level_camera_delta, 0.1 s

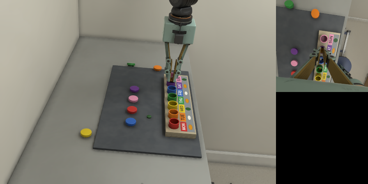R 189 688 1223, -1 100 -1, 100 1 -5, 10. Base. Camera 766, 4 54 84, 100 -7 0

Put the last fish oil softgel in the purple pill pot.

R500501500500500500498 B500500500
